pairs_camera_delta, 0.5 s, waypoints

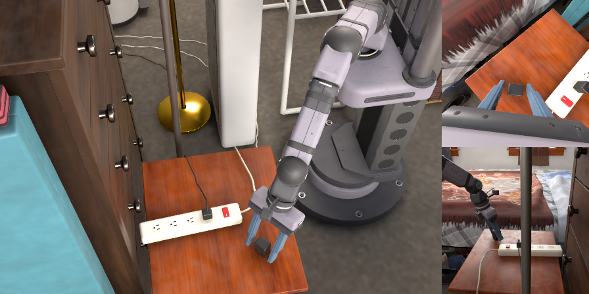R 103 259 1348, -21 76 62, -75 -53 40, 62. Camera 1746, -2 -59 -81

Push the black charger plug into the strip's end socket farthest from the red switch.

position x=+0 y=+0 z=+1 rotation rx=-0.1 ry=+0.0 rz=+0.0 grip=-40
